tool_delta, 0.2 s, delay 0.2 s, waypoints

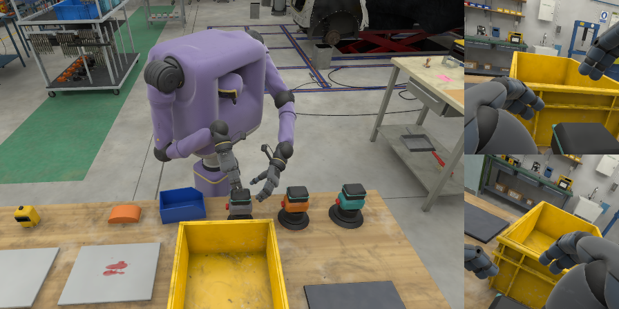R 12 721 787, 31 94 -15, -2 -15 -99, 83, tips 17 -11 104, 26 92 107, 7 92 107. L 80 780 799, -74 62 -26, -21 16 96, 83, tips 17 11 104, 26 -92 107, 7 -92 107. Camera 1828, -1 61 79, 100 1 0

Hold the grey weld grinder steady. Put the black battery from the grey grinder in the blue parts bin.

R493491511505498498500t500500500i500500500m500500500 L493501506500499500500
